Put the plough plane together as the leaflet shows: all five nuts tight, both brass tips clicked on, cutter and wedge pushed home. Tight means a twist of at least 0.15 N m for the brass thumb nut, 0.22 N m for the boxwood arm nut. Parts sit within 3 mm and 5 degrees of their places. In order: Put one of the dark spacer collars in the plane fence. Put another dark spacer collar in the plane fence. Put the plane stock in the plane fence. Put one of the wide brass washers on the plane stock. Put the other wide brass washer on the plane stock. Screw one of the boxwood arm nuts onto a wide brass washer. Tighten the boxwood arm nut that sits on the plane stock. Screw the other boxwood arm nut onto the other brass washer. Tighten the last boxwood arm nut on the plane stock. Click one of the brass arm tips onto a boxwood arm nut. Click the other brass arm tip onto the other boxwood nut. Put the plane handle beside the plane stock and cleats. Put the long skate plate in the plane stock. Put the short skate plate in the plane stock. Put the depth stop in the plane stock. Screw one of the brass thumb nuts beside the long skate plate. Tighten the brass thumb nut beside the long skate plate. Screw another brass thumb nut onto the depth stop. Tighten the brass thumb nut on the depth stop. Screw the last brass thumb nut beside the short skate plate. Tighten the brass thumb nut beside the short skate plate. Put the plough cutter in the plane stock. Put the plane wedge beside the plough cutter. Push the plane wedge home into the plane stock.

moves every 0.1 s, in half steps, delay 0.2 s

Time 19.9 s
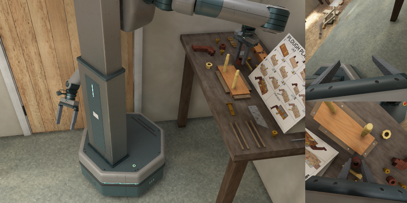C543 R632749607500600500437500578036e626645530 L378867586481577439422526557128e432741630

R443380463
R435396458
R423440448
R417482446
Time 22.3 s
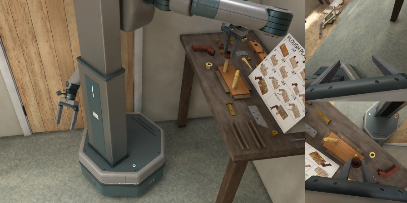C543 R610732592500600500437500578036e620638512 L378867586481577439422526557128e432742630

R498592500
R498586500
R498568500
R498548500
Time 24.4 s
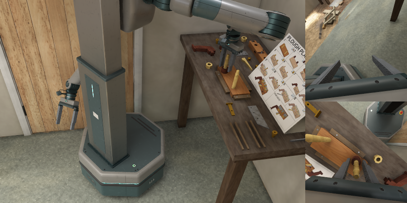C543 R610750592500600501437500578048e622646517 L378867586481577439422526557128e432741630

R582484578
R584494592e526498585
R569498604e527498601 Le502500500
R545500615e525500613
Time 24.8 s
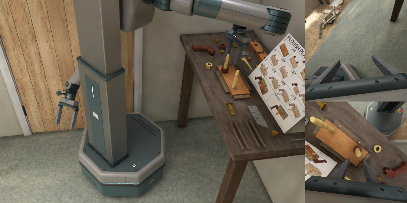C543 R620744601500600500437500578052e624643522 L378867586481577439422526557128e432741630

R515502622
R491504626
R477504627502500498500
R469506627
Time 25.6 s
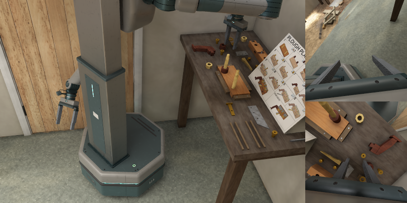C543 R624746641500600500437500578052e629646560 L378867586481577439422526557128e433742630

R478518571e484514574
R487522538
R494518514
hold
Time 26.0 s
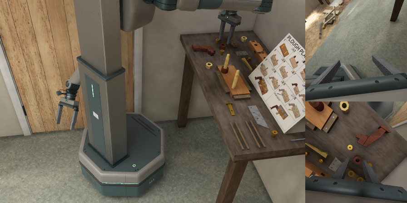C543 R620749657500600500437500578052e627649578 L378867586481577439422526557128e432742630

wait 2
R498498500
hold
R498504500
R498514500
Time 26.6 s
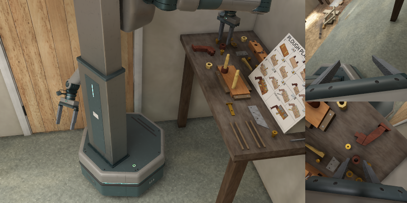C543 R619751658500600500437500578052e626651580 L378867586481577439422526557128e432742630

R500528500
R500540500
R498544500
R498536500
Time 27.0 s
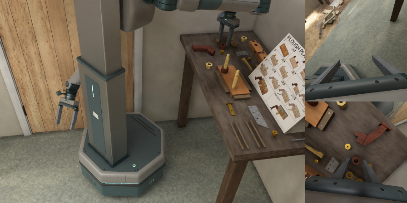C543 R619754658500600500437500578052e626652580 L378867586481577439422526557128e432742630

R498524500
R498512500500500500500
hold
hold
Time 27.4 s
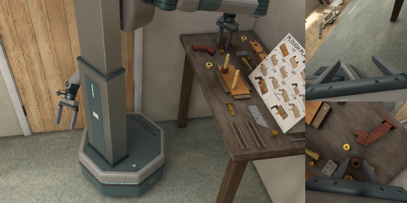C543 R619760658500600500437500578052e625656582 L378867586481577439422526557128e432742630

R498498500500500500460
R498498500500500500460
R498496498500500500460
R498496498500500500490
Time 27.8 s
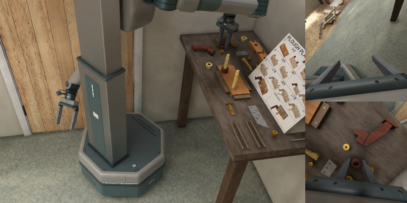C543 R619760659500600500437500578037e625656582 L378867586481577439422526557128e432742630

R500490498500500500490
R500478500500500500490
R498460492
R497440478
R497426452
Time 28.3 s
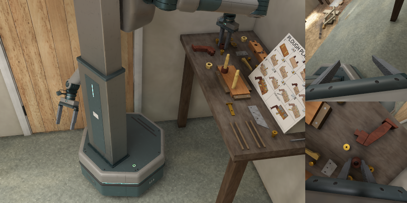C543 R620759658500600500437500578036e625656581 L378867586481577439422526557128e432742630

R496420422
R495418400
R495418388e517444392
R493418384
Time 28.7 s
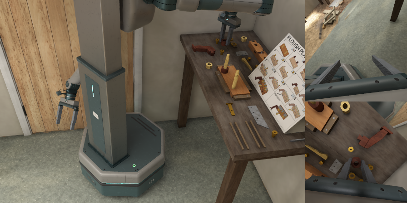C543 R619748652500600500437500578036e628649573 L378867586481577439422526557128e432742630

R493420382
R493420382
R493422382
R493428378
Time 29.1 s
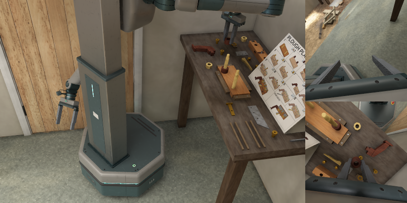C543 R619735633500600501437499578036e630640553 L378867586481577439422525557128e432741630

R493438372
R493454368
R492470364
R492486362
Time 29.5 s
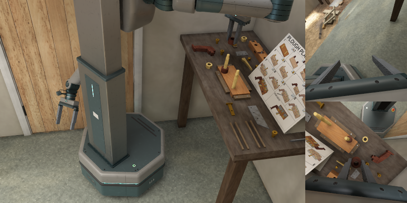C543 R618723613500600501437499578036e627635531 L378867586481577439422526557128e432741630

R492498360
R492508360
R492512360
R492514364
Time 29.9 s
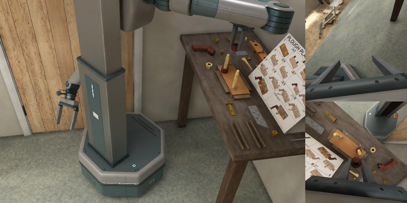C543 R617720590500600501437499578036e618635507 L378867586481577439422526557128e432741630

R493512372
R493512394
R494512424
R497512456
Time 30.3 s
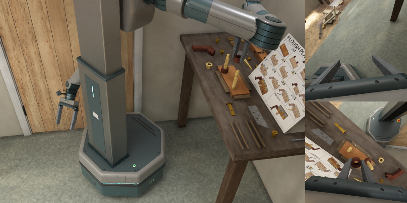C543 R616722568500600501437499578036e604637485 L378867586481577439422526557128e432741630

hold
hold
hold
hold
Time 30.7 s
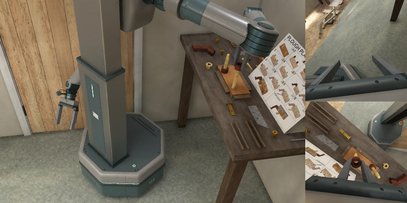C543 R615724557500600500437500577036e596637478 L378867586481577439422526557128e432741630

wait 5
R498504500
R498512500500500498500
R498522500
R498530502
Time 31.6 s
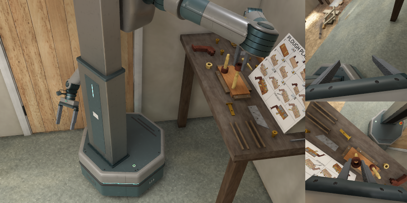C543 R616725557500600500437500578036e596637478 L378867586481577439422526557128e432741630

R498536502
R498540500
R498554500
R498568500
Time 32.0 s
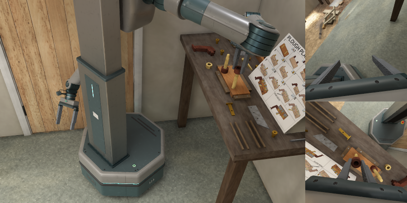C543 R616730557500600500437500578036e597638479 L378867586481577439422526557128e432741630

R498584500
R498590500
R498582500
R498566500
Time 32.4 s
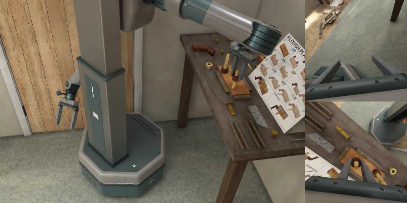C543 R616742557500600500437500578036e600639482 L378867586481577439422526557128e432741630

R496546500
R498530500
R498516500
hold
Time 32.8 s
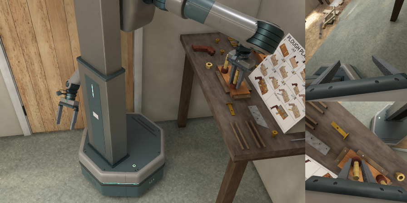C543 R616754557500600500437500578036e604641486 L378867586481577439422526557128e432741630

hold
hold
R496502500500500500512
hold
R498500500
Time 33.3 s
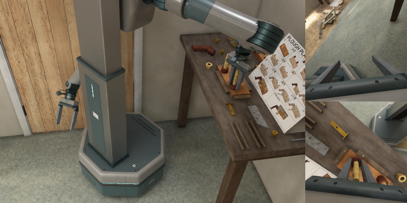C543 R616755557500600500437500578036e605641487 L378867586481577439422526557128e432741630

hold
R498488500
R498478500
R500458502
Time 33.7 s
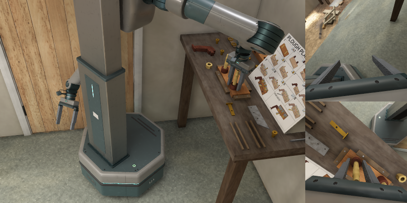C543 R616755557500600500437500578048e605641487 L378867586481577439422526557128e432741630

R504436506500504500500
R521434521500518500500
R549452545500542500500
R576476568498562500507
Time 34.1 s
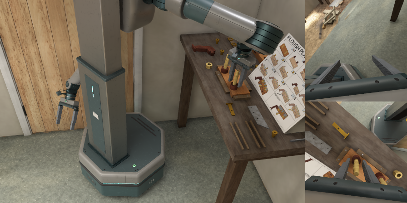C543 R616748558500600500438500578048e603640485 L378867586481577439422526557128e432741630

R594490584498576500500
R596496594500582500500
R593496600500584500500e563508600
R583494606500584498500e559508607
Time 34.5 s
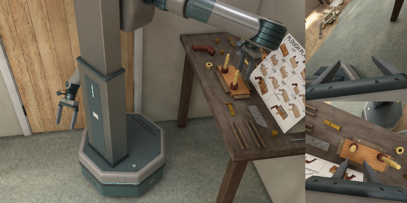C543 R629744569500600499469500595055e609641492 L378867586481577439422526557128e432741630

R575492612500584498500e555506611
R569492616500584498500e549506613
R563492620500584498500
R561492620500584498500
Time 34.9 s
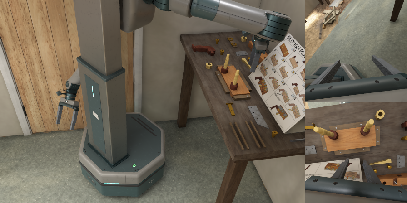C543 R643743586499600499517501599055e619642510 L378867586481577439422526557128e432741630

R557492623500582498500
R557494623502582498500
R557492623502582498500
R557492623500582498500
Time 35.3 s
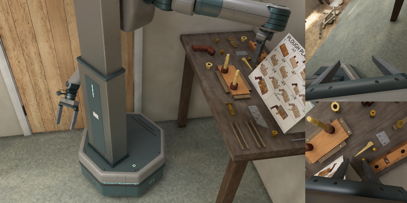C543 R654743606499600499561501579055e626644530 L378867586481577439422526557128e432741630

R557492623500582498500
R551494615500578498500e499512634
R545496599500570498500e493510620
R534502573500552496500
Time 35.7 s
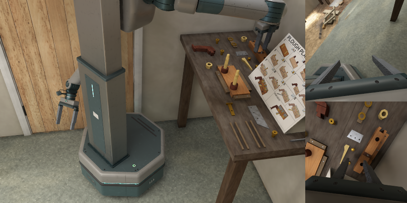C543 R664742627499600499591501542055e629647552 L378867586481577439422526557128e432741630

R521514545502532496500
R511518522
hold
hold
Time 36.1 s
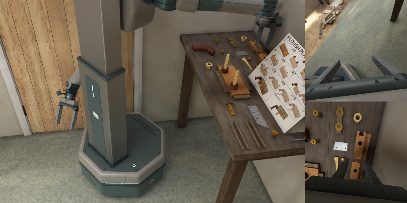C543 R670743638499600499599501514055e628649569 L378867586481577439422526557128e432742630

R498500500
hold
hold
R498506500
R498516502
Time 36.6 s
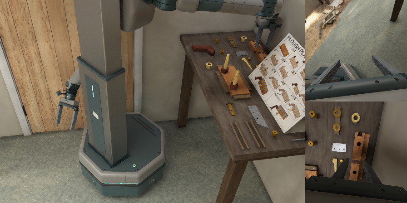C543 R671745639500600500599500514055e628650570 L378867586481577439422526557128e432742630

R498532502
R498544502
R498550500
R498548500
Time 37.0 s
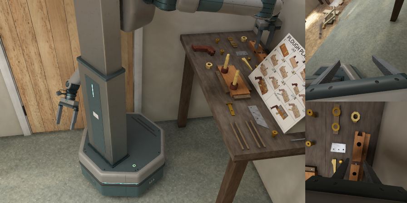C543 R671749639500600500599500514055e628652571 L378867586481577439422526557128e432742630

R498536500500500500500
R498526500
hold
hold
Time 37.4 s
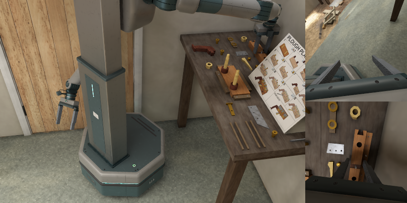C543 R671756639500600500599500514055e626657574 L378867586481577439422526557128e432742630

hold
R498498498500500500460
R496498500500500500460
R498498500500500500461
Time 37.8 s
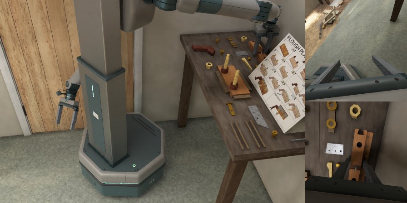C543 R671758639500600500599500514053e626658575 L378867586481577439422526557128e432742630

hold
R498496500
R498486500
R496472498
R488450494
R474432489
R449422477
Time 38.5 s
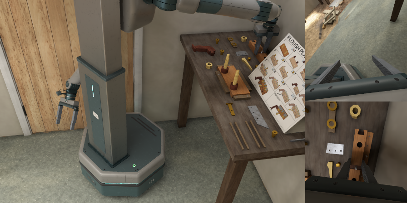C543 R671757639499600500599501514040e626658574 L378867586481577439422526557128e432742630

R425420466
R409420458
R401420455500498500500
R399420455e504450420
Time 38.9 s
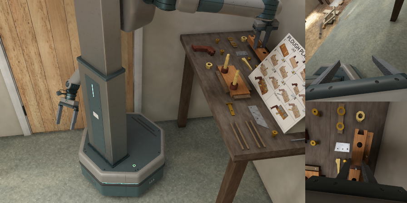C543 R664746636500600500599500514040e629650564 L378867586481577439422526557128e432742630

R397420453e500452428 Le498498500
R397420453e498456432
R397424447498500502500e496464432
R402432437e492470426
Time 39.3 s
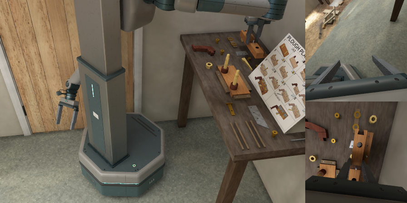C543 R648733629501600500599499515040e630641549 L378867586481577439422525557128e431741630

R408442422e488476418
R418456406e482484404
R425470394500498502500e475492395
R437486386e467498387
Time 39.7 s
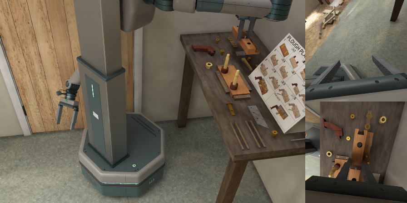C543 R632722619501600500599499515040e628636536 L378867586481577439422526557128e432742629

R445498379
R451504375
R455506375
R459504383
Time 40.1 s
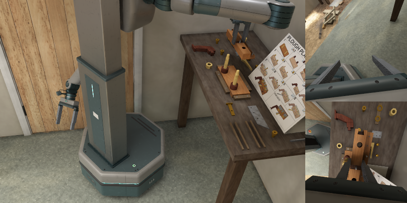C543 R621719601500600500599500515040e623635518 L378867586481577439422525557128e432741630

R461504395
R470506423498498500500
R479508451
R487506476
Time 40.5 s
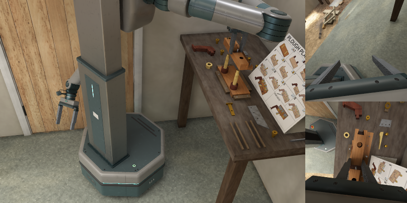C543 R615721581500600500599500515040e613637498 L378867586481577439422525557128e432741630

hold
hold
hold
R498496500
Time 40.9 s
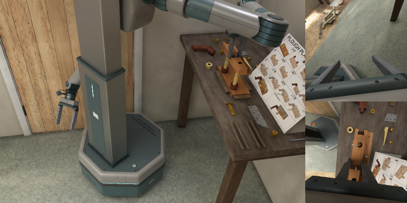C543 R612722575500600500599500516040e609637492 L378867586481577439422526557128e432741630

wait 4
R496504500
R496512500502502498500
R496522500
R498530500
